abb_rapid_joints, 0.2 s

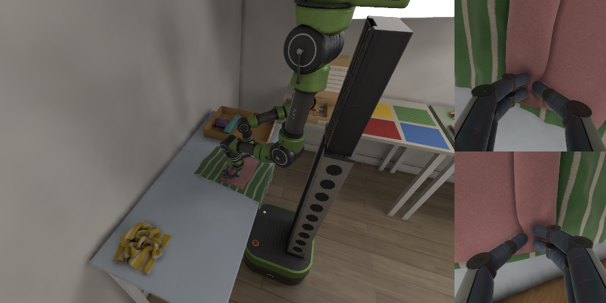R joints -25 -8 79 9 -91 23, 356 -98 828, 31 -1 -95, 95 0 31, 6, tips 0 -12 146, 12 11 147, -12 10 147. L joints -25 -5 76 9 -92 23, 369 87 828, 30 0 -95, -95 1 -30, 3, tips 0 11 147, 12 -9 148, -12 -9 148. Torso joints 844. Base. Camera 74 888 1760, 27 -70 -66, -93 -36 0
T_ROB_R: MoveAbsJ [-24.5,-7.5,78.5,8.7,-91.2,23.4], vmax, fine, tool0;
T_ROB_R: g_MoveTo 5.5;
T_ROB_R: Set_thumb [0.0,-11.9,145.7];
T_ROB_R: Set_index [11.5,11.2,146.7];
T_ROB_R: Set_middle [-11.5,10.1,147.4];
T_ROB_L: MoveAbsJ [-25.1,-4.8,75.9,9.0,-91.6,23.4], vmax, fine, tool0;
T_ROB_L: g_MoveTo 3.1;
T_ROB_L: Set_thumb [0.0,10.9,146.5];
T_ROB_L: Set_index [11.5,-9.1,147.7];
T_ROB_L: Set_middle [-11.5,-9.4,147.8];
Set_torso [843.8];
Set_base [0.0,0.0,0.0];

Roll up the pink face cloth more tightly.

T_ROB_R: MoveAbsJ [-27.8,-12.3,82.3,5.6,-80.9,26.7], vmax, fine, tool0;
T_ROB_R: g_MoveTo 0.9;
T_ROB_R: Set_thumb [0.0,-12.9,145.3];
T_ROB_R: Set_index [11.5,6.2,146.7];
T_ROB_R: Set_middle [-11.5,3.1,146.4];
T_ROB_L: MoveAbsJ [-28.4,-9.7,80.0,5.7,-81.6,26.8], vmax, fine, tool0;
T_ROB_L: g_MoveTo 0.0;
T_ROB_L: Set_thumb [0.0,9.4,145.2];
T_ROB_L: Set_index [11.5,-1.1,146.7];
T_ROB_L: Set_middle [-11.5,-1.4,146.8];
Set_base [0.1,0.0,0.0];
